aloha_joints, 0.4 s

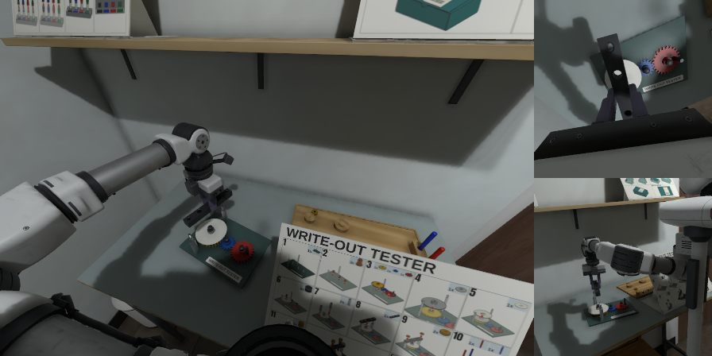R joints -93 110 84 111 69 88 10, 609 257 1055, 0 0 -100, -47 -88 0, 23. Torso joints 670. Base. Camera 254 15 1474, 77 14 -63, 17 -98 0
[-1.628, 1.920, 1.468, 1.935, 1.211, 1.538, 0.169, 0.21, 0.670, 0.000, 0.000, 0.000]

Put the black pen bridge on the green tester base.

[-1.642, 1.923, 1.472, 1.907, 1.207, 1.541, 0.144, 0.00, 0.671, 0.000, 0.000, 0.000]
